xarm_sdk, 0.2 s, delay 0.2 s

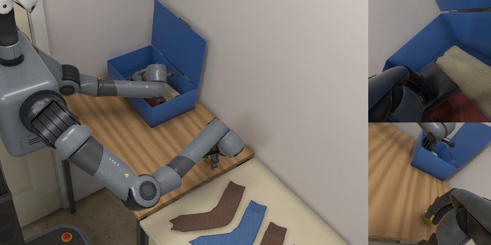R 595 -264 915, 0 -1 -100, 35 94 -1, 39, tips 17 19 124, 26 75 125, 6 75 124, -15 75 121. L 604 244 842, -1 6 -100, 7 -100 -6, 34, tips 17 -21 123, 26 -72 125, 6 -72 124, -15 -72 121. Base. Camera -189 -1133 2242, 43 57 -70, 84 -54 7
right.set_servo_cartesian([594.7, -264.2, 915.3, -179.5, 0.1, 159.6])
right.set_gripper_position(350)
right.move_thumb(17.1, 19.1, 124.0)
right.move_index(26.1, 74.9, 124.8)
right.move_middle(5.6, 75.2, 124.4)
right.move_ring(-15.1, 75.1, 121.3)
left.set_servo_cartesian([604.5, 244.3, 842.0, -176.5, 0.3, 4.0])
left.set_gripper_position(305)
left.move_thumb(16.6, -21.2, 123.2)
left.move_index(25.8, -72.0, 124.7)
left.move_middle(5.6, -72.3, 124.4)
left.move_ring(-14.8, -72.3, 121.2)
base.move(0.0, 0.0, 0.0)

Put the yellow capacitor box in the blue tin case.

right.set_servo_cartesian([594.7, -264.1, 915.3, -179.5, 0.1, 159.6])
right.move_thumb(17.2, 18.8, 124.0)
right.move_index(25.6, 74.8, 124.8)
right.move_middle(5.6, 75.3, 124.4)
right.move_ring(-14.7, 75.2, 121.3)
left.set_servo_cartesian([604.7, 245.2, 867.5, -176.7, -0.2, 4.0])
left.set_gripper_position(306)
left.move_thumb(16.5, -21.3, 123.2)
left.move_index(25.6, -71.9, 124.7)
left.move_ring(-14.5, -72.5, 121.2)
base.move(0.1, 0.0, 0.0)
